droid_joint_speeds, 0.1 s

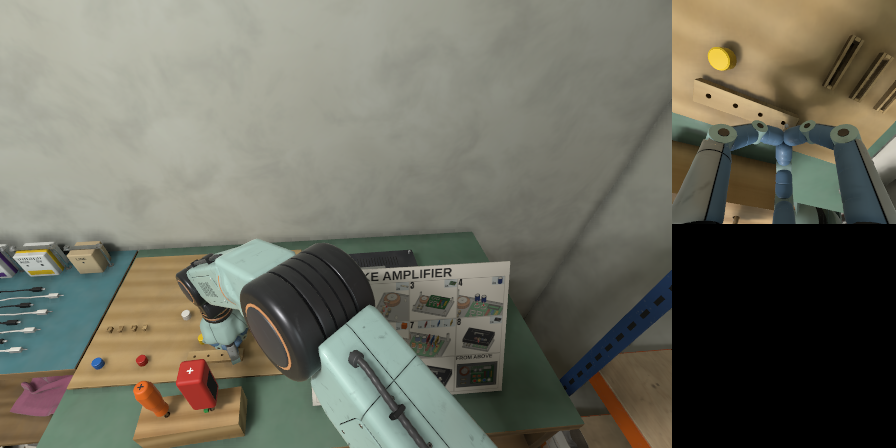R joints -44 58 68 -6 50 141, 442 440 44, 0 -1 -100, -7 -100 1, 1, tips 0 -9 132, 7 4 132, -8 4 131. Torso joints 301. Base. Camera 55 209 762, 75 -1 -66, -2 -100 0

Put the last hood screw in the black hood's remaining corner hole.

[0.00, 0.00, 0.00, 0.00, 0.00, 0.00, 1.00, 0.000, 0.011, 0.002, 0.000, 0.000, 0.000, 0.013, -0.012, -0.005, 0.000, 0.000, 0.000, 0.00]
